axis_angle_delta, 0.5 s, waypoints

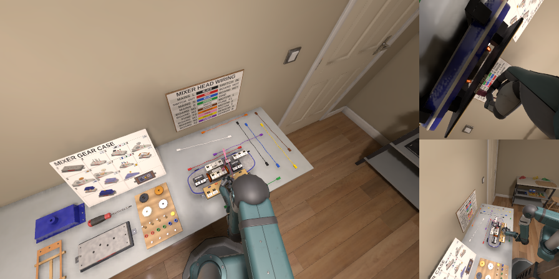R 104 497 126, 61 79 -7, -76 61 24, 0, tips 14 45 108, 18 54 110, 7 45 63. Base. Head 82 58. Camera -52 238 931, 7 53 -85, 99 -14 0

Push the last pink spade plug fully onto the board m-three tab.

position: 0.1 -0.3 -1.6; rotation: -0.99 -0.10 -0.01 1.3; thumb: 0.8 2.5 -2.5; index: 0.7 -2.9 -2.7; middle: 0.0 0.0 -0.1
base: 0.0 0.0 0.0
